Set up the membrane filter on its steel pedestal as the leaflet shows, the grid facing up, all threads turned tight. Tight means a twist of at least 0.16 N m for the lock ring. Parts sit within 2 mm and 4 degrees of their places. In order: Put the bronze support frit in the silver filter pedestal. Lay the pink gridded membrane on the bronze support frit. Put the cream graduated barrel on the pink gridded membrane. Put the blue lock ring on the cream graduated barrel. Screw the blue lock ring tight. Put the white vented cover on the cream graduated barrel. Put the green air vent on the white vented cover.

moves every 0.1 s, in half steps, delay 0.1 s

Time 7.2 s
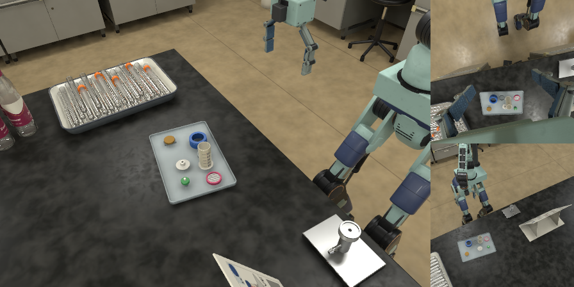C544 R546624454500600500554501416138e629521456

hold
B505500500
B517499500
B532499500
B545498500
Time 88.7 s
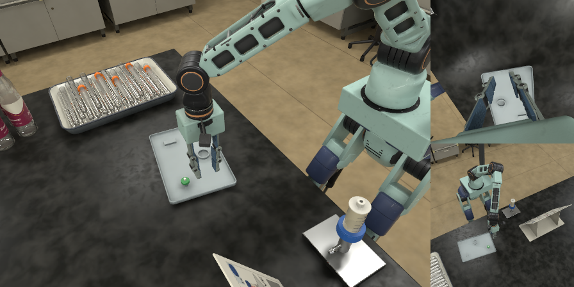C544 R486667399501600500410501457039e562553396

R430548539
R450542528
R470534515
R487518505
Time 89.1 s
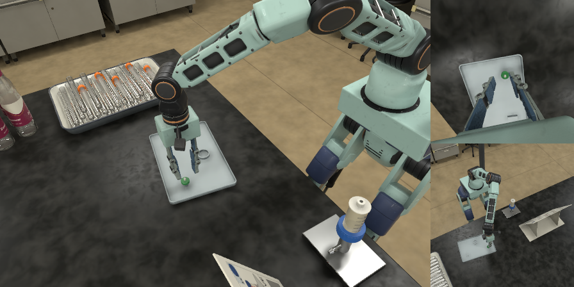C544 R475677406501600500410501457039e551563400

hold
hold
hold
hold
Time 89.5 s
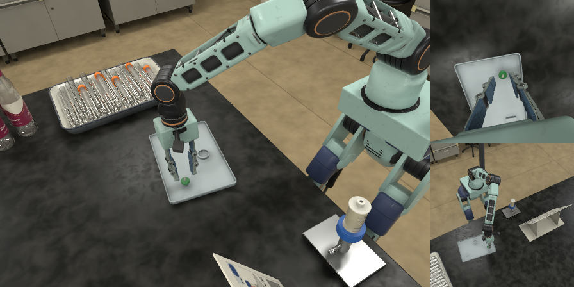C544 R474677406500600500410500457039e550563400

hold
R498516499
R496530499
R497534500
R500528500
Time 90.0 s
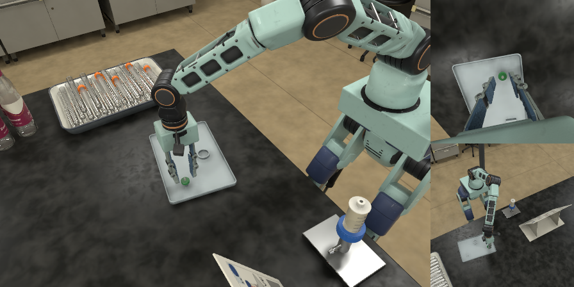C544 R474681406500600500410500457039e549566399

R500518500
R500508500
R500504500
hold
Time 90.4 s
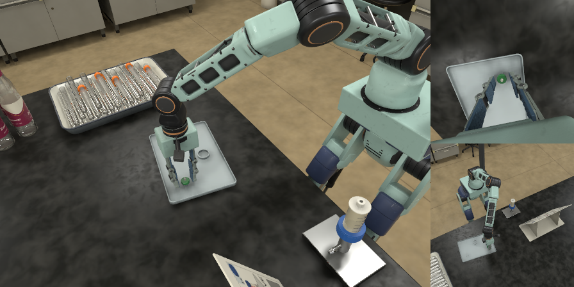C544 R474685406500600500410500457039e548568399

R500500500
R500498500500500500476
hold
R500500500
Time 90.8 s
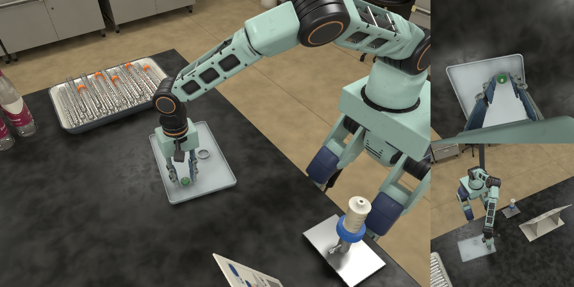C544 R474685406500600500410500457031e548568399

hold
hold
hold
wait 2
R505482496
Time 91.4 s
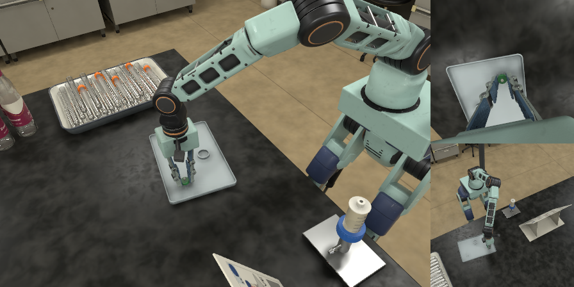C544 R474685406500600500410500457023e548567399

R514460491
R534442480
R553438471e556444481
R570438461e568442477
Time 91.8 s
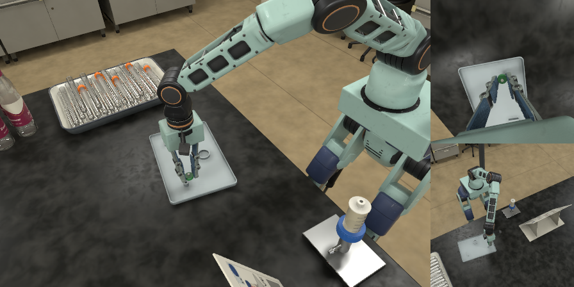C544 R481673402499600500410499457023e557557397

R579444456e573440481
R584448452e575444485
R585452450
R585456450
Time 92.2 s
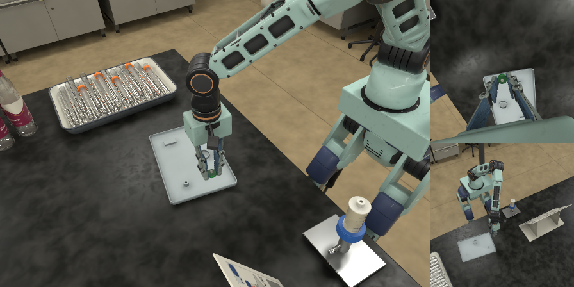C544 R499662391499600500410499457023e574544394

R585458450
R587458451
R587458451
R587460451
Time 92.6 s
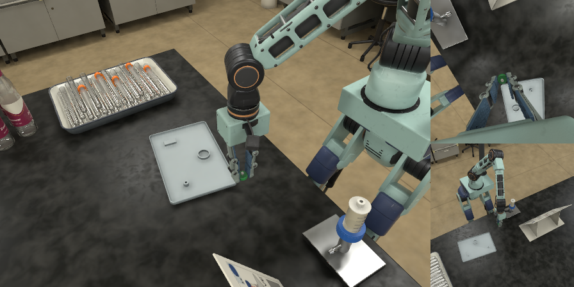C544 R518652381499600500410499457023e591534397

R588460450
R585460450
R586458449
R588458450
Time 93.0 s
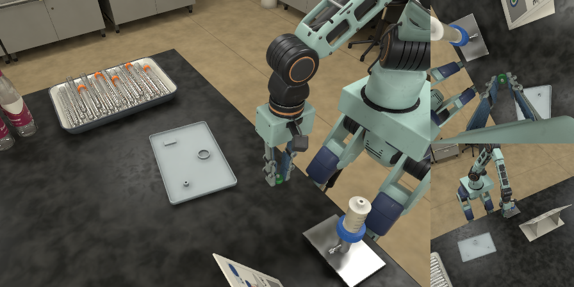C544 R537643370499600500410499457023e605527404

R588460450
R585462450
R588462450
R585468450
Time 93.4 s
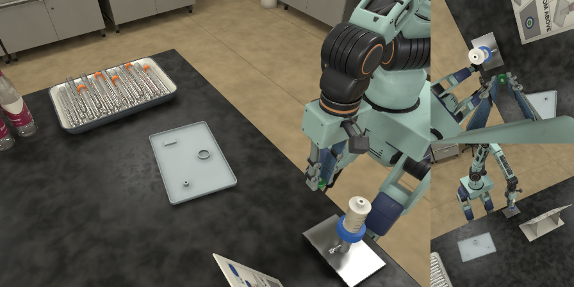C544 R557634359499600500410499457023e614523414

R576476456e522496514
R558490468
R541502478
R518506488
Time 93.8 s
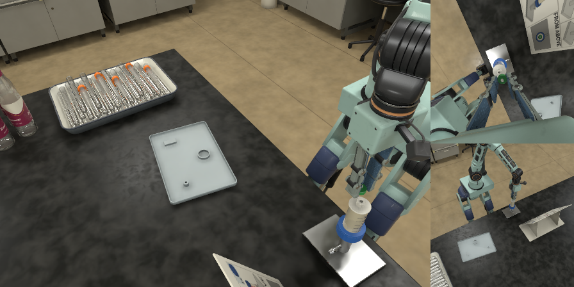C544 R571631352499600500410499457023e618522416

hold
hold
R500500500
hold
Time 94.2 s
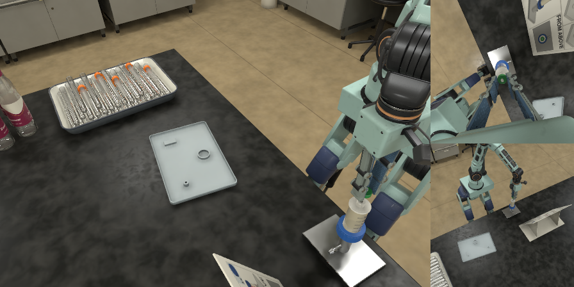C544 R571632351500600500410499457023e618522415

R500506500
R500510500
R502510501
R502510501
R500510500
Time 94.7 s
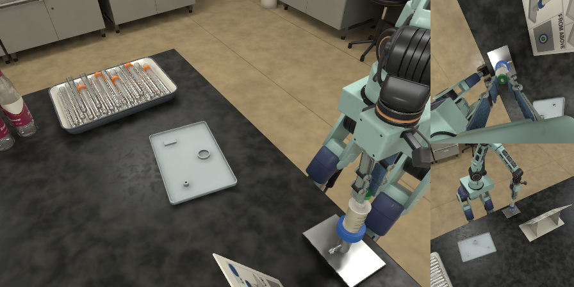C544 R571633351500600500410500457023e618522414

R498508499
R500508500
R500508500
R500510500
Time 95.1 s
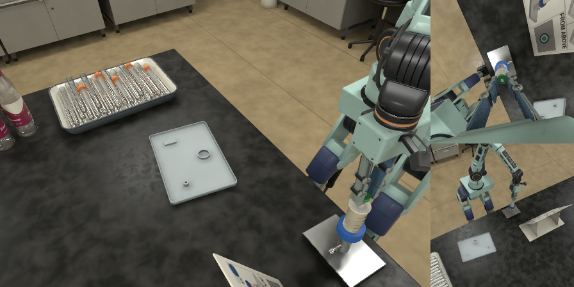C544 R571636351500600500410499457023e618523413

R500510500
R500510500
R500508500
hold
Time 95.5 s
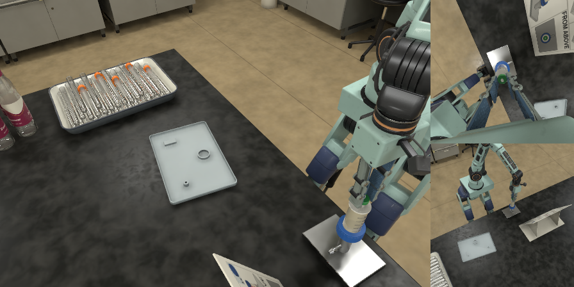C544 R571638351500600500410499457023e618523412

R500502500
hold
hold
R500500500500500500515
hold
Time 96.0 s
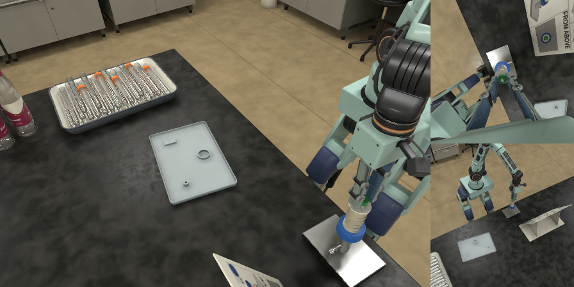C544 R571638351500600500410499457024e618523412

hold
hold
hold
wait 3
R500482500
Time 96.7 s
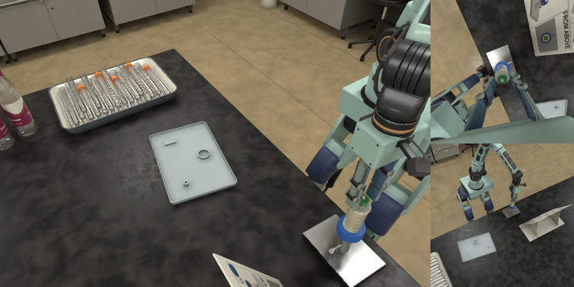C544 R571638351500600500410499457039e618523412

R500462500
R500440500
R500426500
R500416500
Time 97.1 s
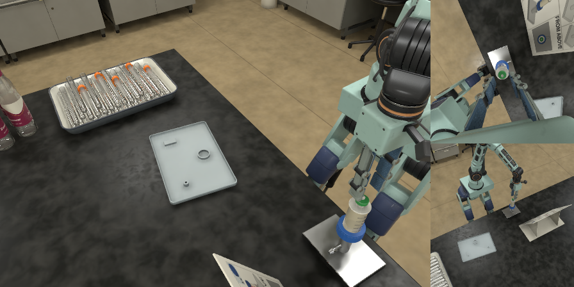C544 R571626351499600499410499457039e617521419

R500412500
R500424500
R500444500
R500470500
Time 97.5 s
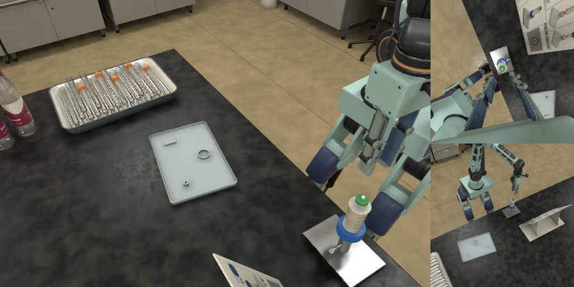C544 R571609351499600499410499457039e615520426

R500492500
hold
hold
R500500500
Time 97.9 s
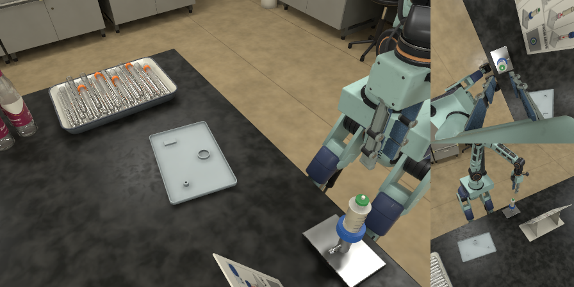C544 R571608351499600499410499457039e615520426

hold
hold
hold
hold
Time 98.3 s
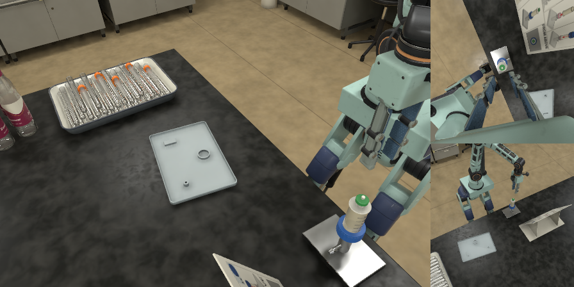C544 R571608351499600499410499457039e615520426

hold
hold
hold
hold
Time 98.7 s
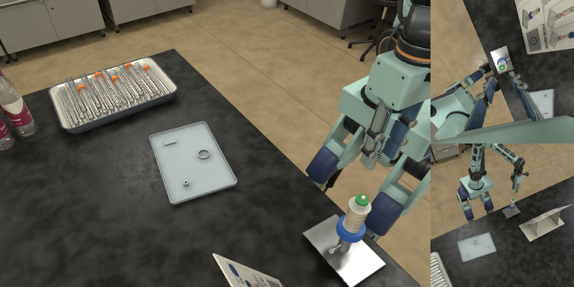C544 R571608351499600500410499457039e615520426

done
